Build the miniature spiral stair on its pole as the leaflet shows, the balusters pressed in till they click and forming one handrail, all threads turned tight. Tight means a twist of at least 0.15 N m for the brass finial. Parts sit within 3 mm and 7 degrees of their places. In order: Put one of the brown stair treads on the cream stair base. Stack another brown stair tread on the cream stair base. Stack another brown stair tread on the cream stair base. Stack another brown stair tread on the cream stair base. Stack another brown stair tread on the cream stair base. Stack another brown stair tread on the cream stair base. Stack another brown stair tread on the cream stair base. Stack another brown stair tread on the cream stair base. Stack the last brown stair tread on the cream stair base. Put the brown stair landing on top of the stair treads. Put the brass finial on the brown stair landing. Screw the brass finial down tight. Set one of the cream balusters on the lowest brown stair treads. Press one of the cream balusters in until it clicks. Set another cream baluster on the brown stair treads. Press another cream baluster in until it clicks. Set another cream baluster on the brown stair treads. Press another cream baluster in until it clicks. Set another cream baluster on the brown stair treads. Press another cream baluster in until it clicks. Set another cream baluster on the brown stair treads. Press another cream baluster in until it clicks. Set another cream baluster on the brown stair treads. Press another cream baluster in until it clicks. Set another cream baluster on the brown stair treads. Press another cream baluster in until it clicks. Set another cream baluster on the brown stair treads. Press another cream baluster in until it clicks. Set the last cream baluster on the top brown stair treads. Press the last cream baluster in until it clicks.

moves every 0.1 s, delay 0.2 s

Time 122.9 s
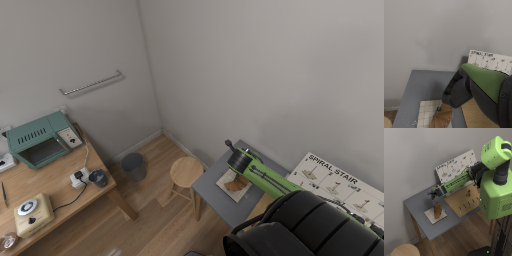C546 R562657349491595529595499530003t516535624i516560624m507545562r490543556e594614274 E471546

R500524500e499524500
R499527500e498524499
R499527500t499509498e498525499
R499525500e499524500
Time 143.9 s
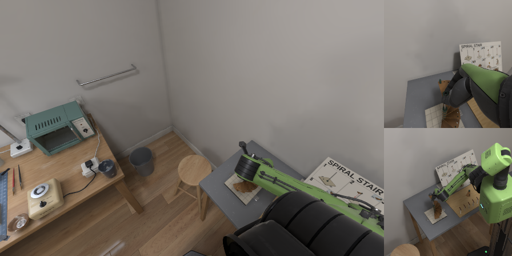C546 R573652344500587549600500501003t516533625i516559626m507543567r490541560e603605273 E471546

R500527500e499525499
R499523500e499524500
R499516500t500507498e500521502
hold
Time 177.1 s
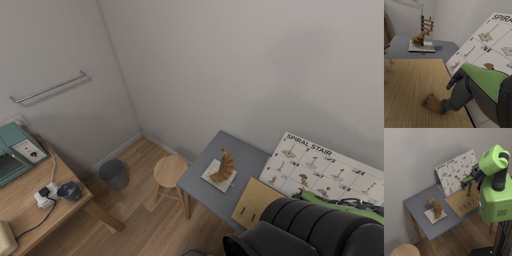C546 R623688307471595490469500595017t515524625i515569626m507543574r490540566e616585261 E471546

hold
hold
hold
hold
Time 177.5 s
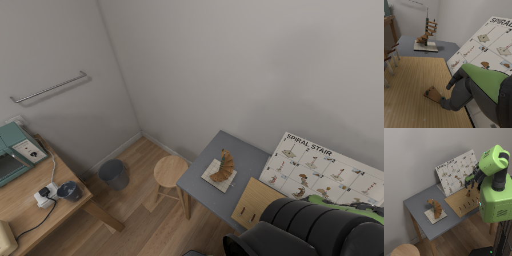C546 R624687305471595490466500594017t515524625i515569626m507543574r490540566e616585261 E471546

hold
R499500499
R498501499
hold
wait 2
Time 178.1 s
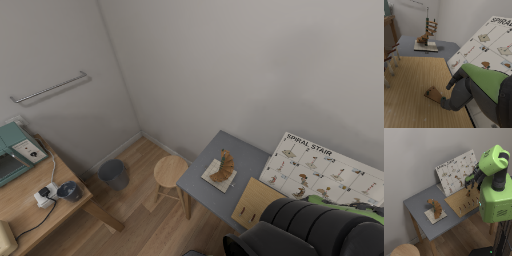C546 R624687304471595490466500594017t515524625i515569626m507543574r490540566e616585261 E471546

hold
R500500499
R500505499e500505500
R500513500e500513500
R500519500e500520500
R501519501e500520500
R500515501e500515500
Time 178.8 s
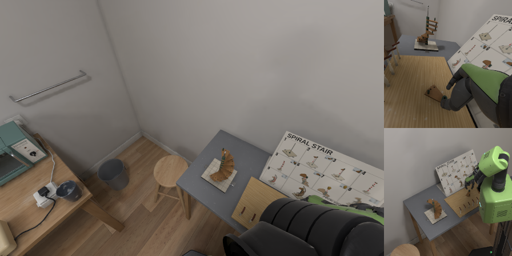C546 R624688304471595490466500594017t515524625i515569626m507543574r490540566e616586261 E471546

hold
hold
R500499499
hold
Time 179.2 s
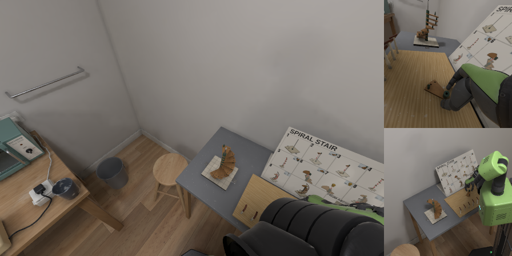C546 R624687304471595490466500594017t515524625i515569626m507543574r490540566e616585261 E471546

hold
Rt500506500i500495500
hold
Rt500506500i500494500
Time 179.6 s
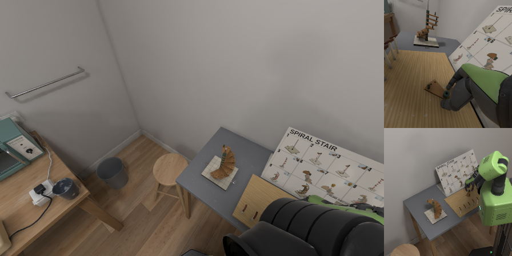C546 R624688304471595490466500594013t515527625i515567626m507543574r490540566e616585261 E471546

Rt500506500i500494500
Rt500506500i500494500
Rt500506500i500494500
Rt500502499i500497499
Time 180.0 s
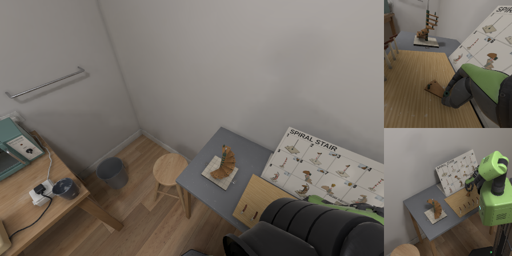C546 R624688304471595490466500594004t515533625i515561626m507543574r490540566e616585261 E471546

Rt501506498i501494498
Rt501510496i502490496m500500497r500500497
Rt501512496i502490496
Ri502490497m500500497r500500497
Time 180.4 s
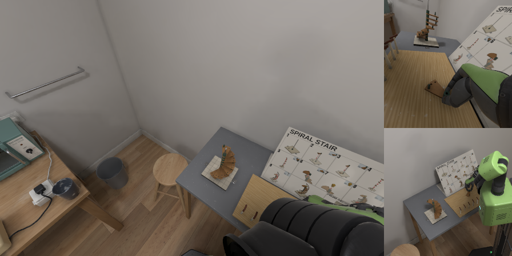C546 R624688304471595490466500594003t515534625i516560625m507544574r490540565e616585261 E471546

Rm500500497r500500497
Rm500500497r500500497
Rt501510497m500500497
Rm500500497r500501497
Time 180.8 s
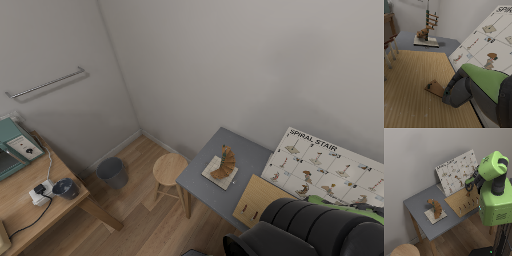C546 R624688304471595490466500594002t515535624i516560626m507544569r490540560e616585261 E471546

R500499500
R500495500m500500497r500501497e500495500
R500488500e500488500
R499480500t502510497m500500497r500501498e500481500
R499474500e501476501
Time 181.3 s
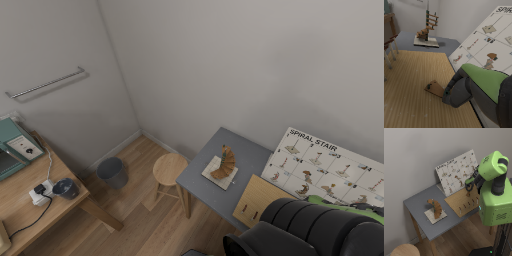C546 R624687304471595490466500594002t515535624i516560626m507544565r490541557e616585261 E471546

R499471499e501474502
R499473499m500501499r500501499e501475501
R499474499e500476501
R499476500e500478500
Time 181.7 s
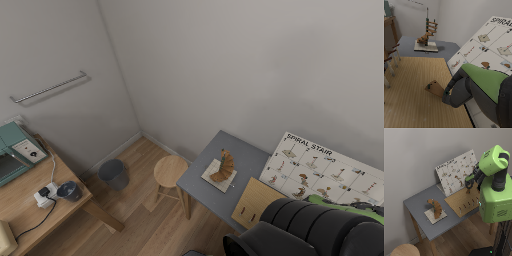C546 R624686304471595489465500594002t516535624i516560626m507544564r490542556e616583261 E471546

R499476499e500478500
R498477499e500478499
R498481499e499480498
R499489500e499488498
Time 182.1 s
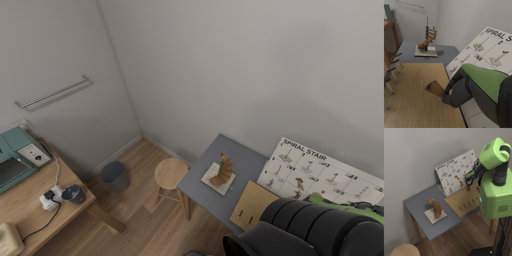C546 R624687304471595489466500594002t516535624i516560626m507545563r490543555e616583261 E471546

R500496500
hold
hold
hold
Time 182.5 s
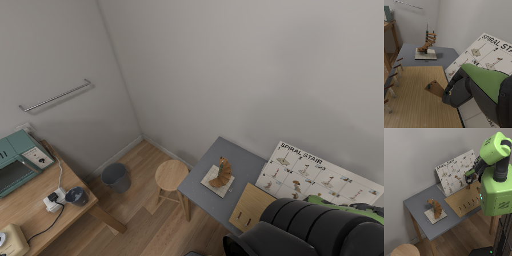C546 R624687304471595490466500594002t516535624i516560626m507545563r490543555e616585261 E471546

hold
R493505508500504499500
R486512518500508498500
R478518530500514497500
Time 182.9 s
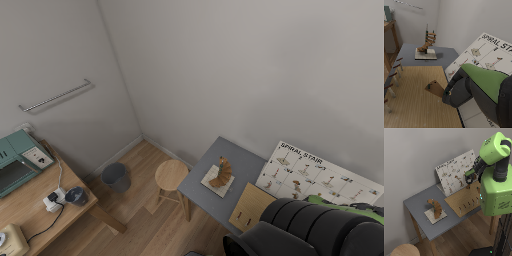C546 R624688305471595490467500594002t516535624i516560626m507545563r490543555e616585261 E471546

R472520537500518497500
R467518540499519497500
R466514540499520497500
R467508539500520497500
